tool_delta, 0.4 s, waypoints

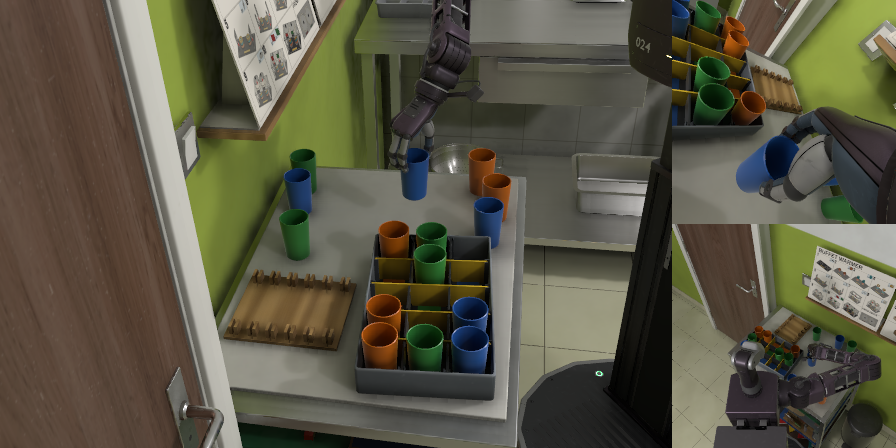R 94 761 1260, 0 100 0, -80 0 -60, 47, tips 12 8 104, 20 67 106, 5 67 105, -9 35 48, -18 35 43. Base. Camera 934, -4 58 81, 100 7 0

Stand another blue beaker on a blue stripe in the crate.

R666513478500501470485t501516498i499491499m500493499r500500500l500500500 B500500500
